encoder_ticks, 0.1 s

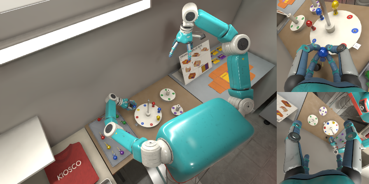R joints 138 42 -88 60 135 -115 -36, 402 -116 618, 0 0 -100, 0 100 0, 126, tips 0 -73 123, 72 0 123, 0 72 123, -72 0 123. L joints 53 33 -44 52 110 -87 12, 505 162 103, -30 -73 -62, -95 18 25, 24, tips 0 18 123, 18 0 122, 0 -19 123, -20 0 123. Torso joints 503. Base. Camera -134 410 1163, 56 -26 -79, -45 -89 -3
3615,2528,1046,2733,3578,741,1640,126,0,-73,123,72,0,123,0,72,123,-72,0,123,2646,2424,1549,2642,3299,1053,2187,24,0,18,123,18,0,122,0,-19,123,-20,0,123,503,0,0,2048

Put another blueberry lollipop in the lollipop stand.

3615,2528,1046,2734,3579,741,1640,126,0,-73,123,72,0,123,0,72,123,-72,0,123,2621,2371,1590,2613,3353,1088,2269,9,0,5,116,1,0,113,1,2,112,-1,0,113,503,0,0,2048
